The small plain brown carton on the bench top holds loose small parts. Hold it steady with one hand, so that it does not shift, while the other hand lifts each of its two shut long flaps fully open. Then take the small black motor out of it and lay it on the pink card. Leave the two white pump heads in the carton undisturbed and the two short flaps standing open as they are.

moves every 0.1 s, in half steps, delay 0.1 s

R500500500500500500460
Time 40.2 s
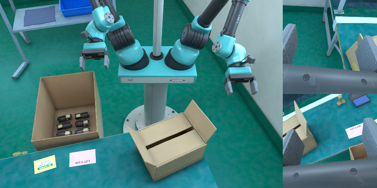C548 R448680447501533405400508501094 L604697423505532406400500494094

R504504493502500501460 L486500494505504496500
R509510483504500501460 L463502482512510490500
R518516468509498502467 L443504471518518484500
R524522453511496503500 L432506466522524481500
R528528446514496504500 L425506464520528484500
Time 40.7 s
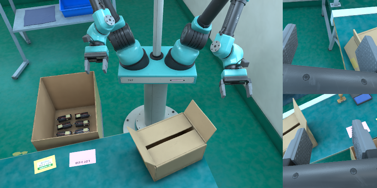C548 R450682442502537407400506501060 L595697419500542409400509504094

R530530445515496502500 L420506463519530488500
R531532443516494499500 L418506462516532491500
R530534441516492497500 L417506460512536492500
R532532445515490495500 L422508463508538493500
R533534444515488494500 L420510461507538496500
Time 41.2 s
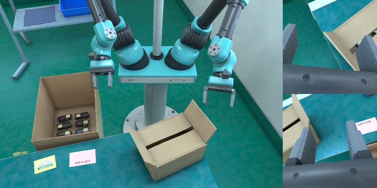C548 R459691426506550414400506496050 L574699408480555419408517535094

R532532447514486490500 L420510463507538496500
R532534447513484488500 L420510463505538494500
R533534449512484486500 L418512462503538495500
R533536450512484486500 L413518459501538496500
R529534458510482485500 L410522458497538497500
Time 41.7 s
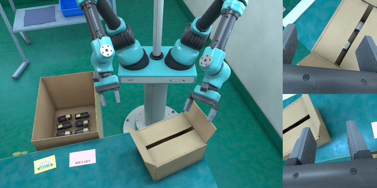C548 R468701411523559423403518484050 L551703398456561434427518565094

R526532461509482483500 L410528456491536498500
R527530463507484481500 L412536455487532500500
R525530465504484480500 L416546456486530502500
R524530470503484480500 L423560460484526503500
R522530475503486480500 L438572466484520503500
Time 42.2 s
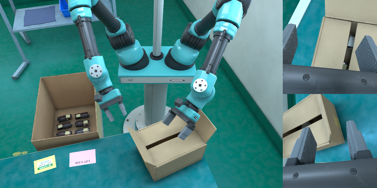C548 R476710401545559433411535471050 L527713386438556445450527583094

R519530480503486480500 L455576476488516501500
R516526485501488483500 L477572486491510498500
R510518491500492487500 L491550492494506500500
L499522498
R500500500 L502504499500500500500
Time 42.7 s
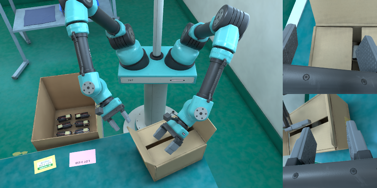C548 R480716397559552439420547463050 L519730381432551447459534585094

hold
L500500500
R504510499502500501500
R511526495504498501474
R517536493506496498500
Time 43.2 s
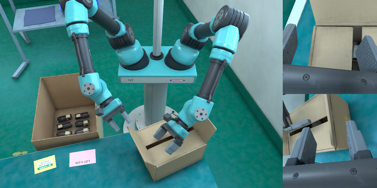C548 R481718397559553440420547463048 L519730381433551447459534585094

R521536494506496498500
R523534493506496500500
R523530493504496501500
R515522495
R506510500502498499500
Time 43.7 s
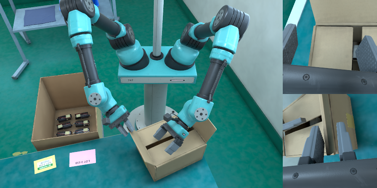C548 R486727395562556445422550463024 L519730381433551447459534585094

hold
R500500500500500500476
hold
hold
hold
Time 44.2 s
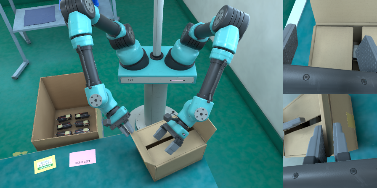C548 R487727395562556445422550463007 L519730381433551447459534585094

R500500500
hold
hold
hold
L498516501
L498532501
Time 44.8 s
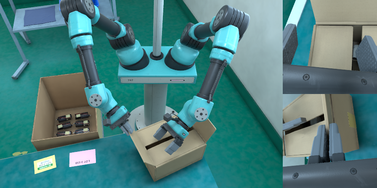C548 R487727395562556445422551463005 L519730381433551447459534585094

L500534500
L502528499
L501522498498500501500
L503518495496500499500
L503512495493500496500
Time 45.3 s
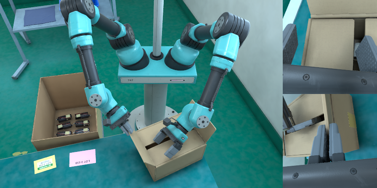C548 R487727395563556445422551463005 L519738381432551447459535584094

L500508494488500493500
L498496499479500492500
L499482498471500488500
L501468496471498488500
L506456492474498489500
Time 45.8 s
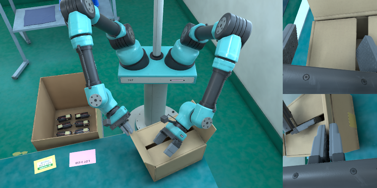C548 R487727395562555445422551463005 L519736381436547439463551578094

L509450483481500491500
L514444471486500494500
L520446461495500497500
L522454454504500501500
L521464450510500505500
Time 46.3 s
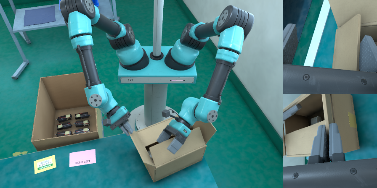C548 R487727395562555445422551463005 L522723375438543434466561572094

L523476449512500507500
L526488446516498506500
L527498444521498506500
L524506447519498509500
L520512454517498508500
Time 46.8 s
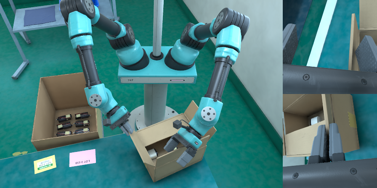C548 R487727395562555445422551463005 L529719360435548441462547580094

L514510471509500503500
L507506488504500501500
hold
L498500501
hold
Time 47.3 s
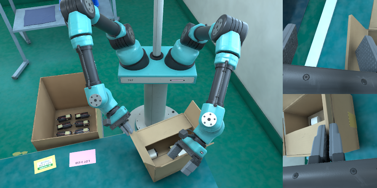C548 R487727395562555445422551463005 L532720355434550444461540583094

L495492512505500503500
L489480534513502509500
L482474558522502512500
L476476574531504514500
L473486579536504514500
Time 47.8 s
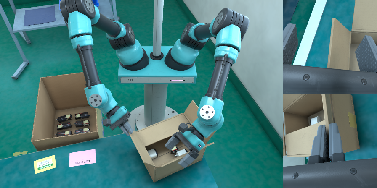C548 R487727395562555445422551463005 L529716364430552451459527587094

L475498578537504512500
L475512578538504509500
L476522574538504508500
L480530564537504506500
L480538560538502503500
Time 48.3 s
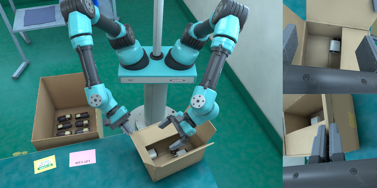C548 R487727395562555445422551463005 L522718385423558472461492592094

L481544556540502501500
L482548551540502501500
L484554544538500501500
L484562544536500502500
L483564541532500503500
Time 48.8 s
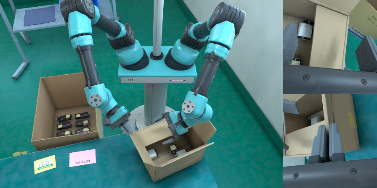C548 R487727395562555445422551463005 L517731399422562494462459583094

L484556536525500507500
L488532524521500508500
L495492512517500508500
L499460504512500507500
L499448504510500505500
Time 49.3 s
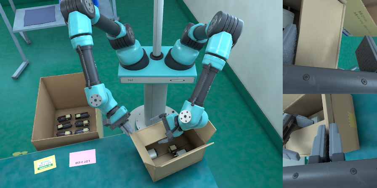C548 R487727395562555445422551463005 L514738406418557507465440572094

L493444512507500504500
L488442524
L482446539499502498500
L476454551493502496500
L470468559483500492500
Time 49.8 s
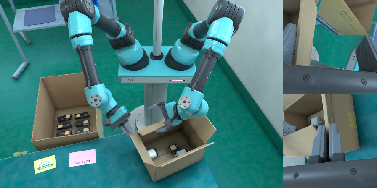C548 R487727395562555445422551463005 L510722414418556508466439571094

L469484565476500488500
L467500566471500488500
L470512561474500489500
L476518551478500490500
L481520543483500491500
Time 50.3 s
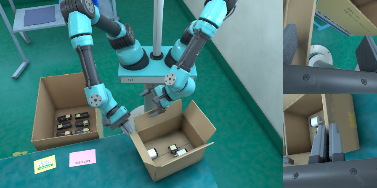C548 R487727395562555445422551463005 L502722430424565494460461583094

L490516528490500495500
L495508512
hold
hold
hold
R500500500500500500500
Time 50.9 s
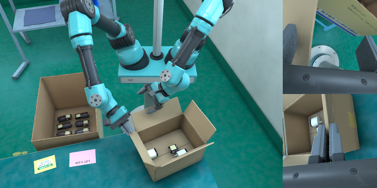C548 R487727395562556445422551463005 L500724434426566491459466584094

hold
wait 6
R500500500500500500540 L507476502496500501500
R500500500500500500540 L518450505493498504500
R500500500500500500540 L537434512492498509500
R500500500500500500540 L552436522494496508500
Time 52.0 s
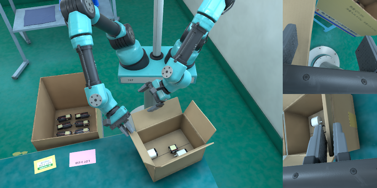C548 R487727395563556445422551463023 L503717435424564488459468585094

L567444530498494507500
R499496498498502501500 L576458538502492506500
R494480493493506506500 L581470543504490505500
R491458490486512510500 L580478543504490505500
R509434489481516514500 L584486544506490505500
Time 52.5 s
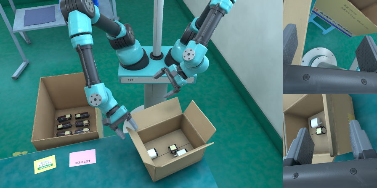C548 R486725394560555443421549463059 L521706443422560482455466583094

R531424491480514516500 L585490546505488503500
R558436499484508517500 L585494546507486502500
R581456505491504519500 L582498545507484502500
R595474509496498520500 L570500538505486503500
R592488514501494518500 L555500530505488503500
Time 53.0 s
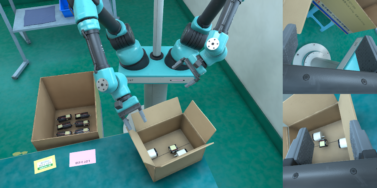C548 R498709393546554429411530466059 L544703456422558475447461575094

R565502516504494513500 L532502516
R532506509502496508500
R516502499499498504500 L500500500500500500500
R515498495
R516500499499500502500
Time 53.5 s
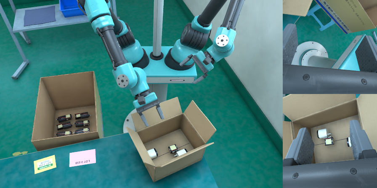C548 R513708396542560431409520463059 L551703460423557472443458571094

R515502502499500502500
R516504504499500502500
R515504502499500504500
R518504503499498504500
R516504504
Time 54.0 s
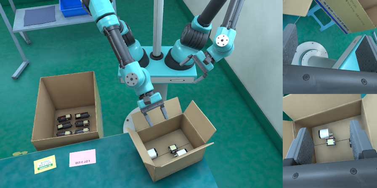C548 R517709396541561432409518462059 L551703460423557472443458571094

R516502504501500504500
R520506504502500506500
R540524507506498513500
R566546512510498520500
R566566512516498525500
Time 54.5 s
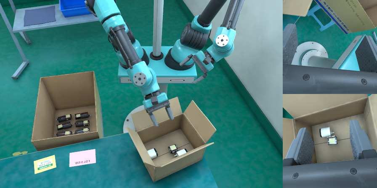C548 R525713398536566434409511461059 L551703460423557472443458571094

R551578512520500525500
R530586510526502524500
R519586509527502521500
R509584508530502516500
R507584508532500516500
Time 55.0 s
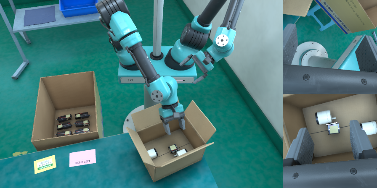C548 R535732400521583448407500463059 L551703460423557472443458571094

R502588506529500512500
R502594506528500510500
R499582504521500506500
R499564502514500504500
R500536500
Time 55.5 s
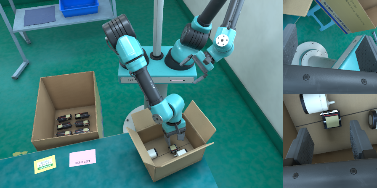C548 R536757402510596473407499463059 L551703460423557472443458571094

R500514500
hold
hold
R499516502500502500500
R497534505501502498500
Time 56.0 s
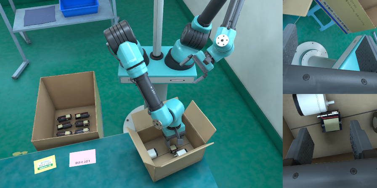C548 R536762402509596474407499463059 L551703460423557472443458571094

R499540502
R498534501
R500532500
R500528500
R500516500
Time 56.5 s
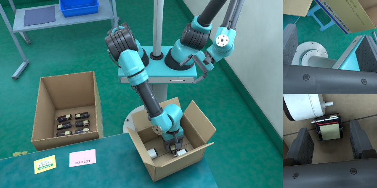C548 R536771403510596475407500463059 L551703460423557472443458571094

hold
hold
R500500500500500500460
R500500500500500500460
R500500500500500500460
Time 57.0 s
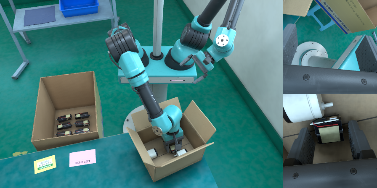C548 R536772403510596475407500463051 L551703460423557472443458571094

R500500500500500500460
R500500500500500500490
R500500500500500500490
R500500500500500500490
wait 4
R500474500
R500446500
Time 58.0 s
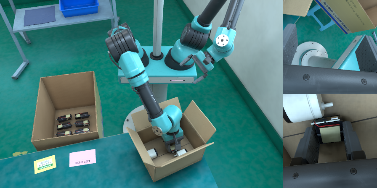C548 R536770403510596475407500463040 L551703460423557472443458571094

R500422500
R498414501
R494404500
R491396498
R491392498
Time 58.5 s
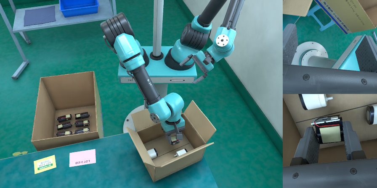C548 R535749403510596475407500463040 L551703460423557472443458571094

R489394499
R483396499500502500500
R474400497
R457404496500502500500
R438418495500504500500
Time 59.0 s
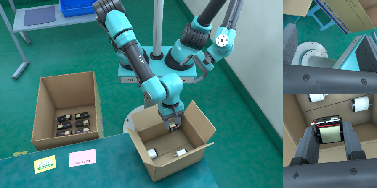C548 R530720402510596474407500464040 L551703460423557472443458571094

R419436495500506500500
R407456494501508502500
R398476493501508502500
R396490493500508500500
R396498493500508500500
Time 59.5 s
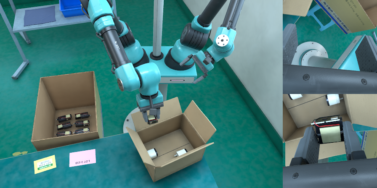C548 R506707401508596474405500470040 L551703460423557472443458571094

R392498495500508500500
R392500495500508500500
R392502495500508500500
R393500492501508502500
R391502493501508502500
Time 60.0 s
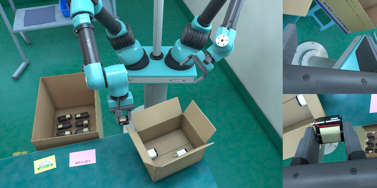C548 R477707399507596473403500477040 L551703460423557472443458571094

R394506494500508500500
R396516493500510500500
R400530492500510500500
R404544493500508500500
R415562496498508501500
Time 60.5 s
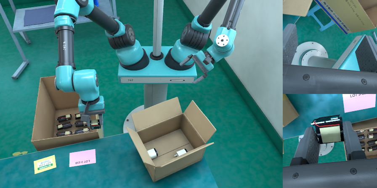C548 R446713396505596473401501486040 L551703460423557472443458571094

R430578496499508502500
R445588498501508502500
R458594498500508500500
R464600498500506500500
R472602498500506500500
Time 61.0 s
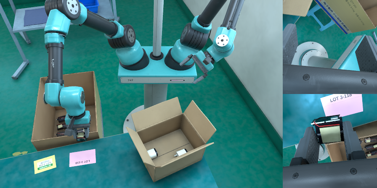C548 R432735396502596473400500493040 L551703460423557472443458571094

R477602499500506500500
R477600499498506501500
R479596500
R485588500500504500500
R492576500
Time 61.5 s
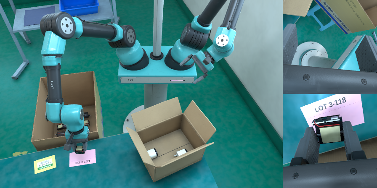C548 R425762395501596472400500497040 L551703460423557472443458571094

R498560501
R500532500
R500510500
hold
hold
hold
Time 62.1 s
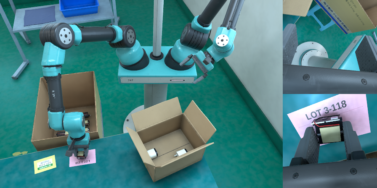C548 R425773395501596472400500498040 L551703460423557472443458571094

R499502498
R501506496
R501510496
R499512498
R498512501
R500510500
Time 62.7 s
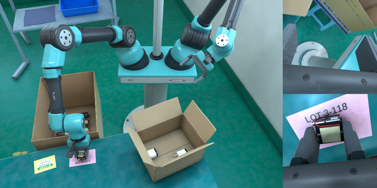C548 R425775394501596472400500498040 L551703460423557472443458571094

R500500500
hold
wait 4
R500500500500500500516
hold
hold
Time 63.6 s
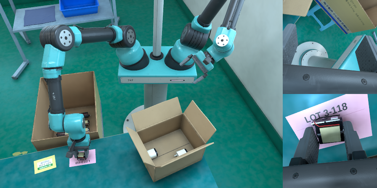C548 R425775394501596473400500498050 L551703460423557472443458571094

hold
R499492498500500500538
R499470498
R500444500499500502500
R501422502495498504500
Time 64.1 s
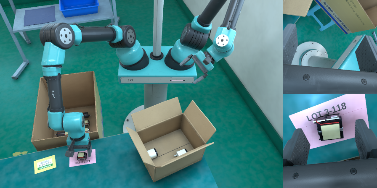C548 R425770394501596472400500498078 L551703460423557472443458571094

R500408500488498503500
R498400501485500505500
R498406501485500505500
R500418500487498504500
R500440500489498505500
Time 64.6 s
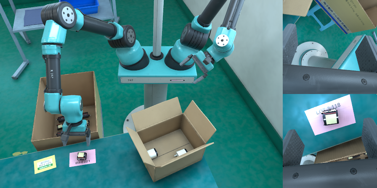C548 R424744394497592460400495497094 L551703460423557472443458571094

R500470500
hold
hold
hold
hold
